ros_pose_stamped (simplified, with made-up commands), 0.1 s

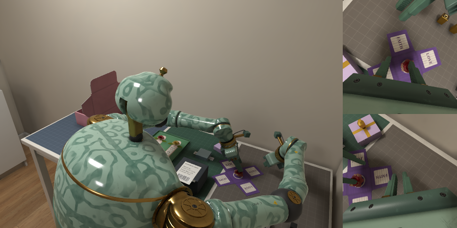R 706 -92 51, 26 51 -82, 95 -31 11, 15. L 606 -13 37, 31 -36 -88, -73 -68 2, 48. Base. Camera -163 -506 779, 53 69 -49, 80 -61 1
right_pose: {position: {x: 0.7056, y: -0.0919, z: 0.0508}, orientation: {x: -0.764, y: -0.573, z: -0.268, w: 0.131}}
right_gripper: {position: 0.0153}
left_pose: {position: {x: 0.6057, y: -0.0128, z: 0.0367}, orientation: {x: 0.890, y: -0.385, z: 0.219, w: 0.105}}
left_gripper: {position: 0.0475}
base: {forward: 0.0000, left: 0.0000, turn_left: 0.000}

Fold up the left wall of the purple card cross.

right_pose: {position: {x: 0.7062, y: -0.0921, z: 0.0505}, orientation: {x: -0.764, y: -0.573, z: -0.267, w: 0.131}}
left_pose: {position: {x: 0.6056, y: -0.0126, z: 0.0366}, orientation: {x: 0.891, y: -0.386, z: 0.217, w: 0.102}}
left_gripper: {position: 0.0476}
base: {forward: 0.0001, left: 0.0000, turn_left: -0.001}
